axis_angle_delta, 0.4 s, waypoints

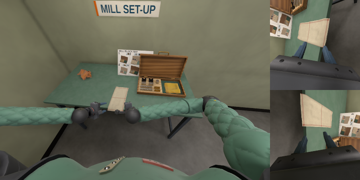R 521 95 962, 68 30 -68, 65 18 73, 55. L 515 273 958, 69 -36 -63, -65 8 -75, 55. Base. Head 3 47. Camera 140 9 1586, 68 3 -74, 5 -100 0

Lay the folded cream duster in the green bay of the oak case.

right position: -2.4 3.4 -3.4; rotation: 0.19 -0.97 0.17 19.6
left position: -1.0 0.9 -3.3; rotation: 0.02 -0.90 -0.44 19.1
base: 0.0 0.0 0.0
head: 0.2 -0.2
